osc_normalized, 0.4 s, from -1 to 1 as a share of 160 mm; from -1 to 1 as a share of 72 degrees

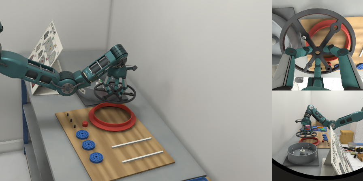R 638 9 128, -1 -1 -100, -45 -89 1, 31, tips 0 -24 151, 20 12 151, -21 12 152. Base. Camera 75 -1301 945, 40 78 -49, 91 -39 13

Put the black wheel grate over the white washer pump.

[-0.017, 0.606, 0.009, 0.000, -0.003, 0.208, 0.78, 0.000, 0.000, 0.000, 0.000, 0.000, 0.000, 0.000, 0.000, 0.000, 0.000, 0.000, 0.000]
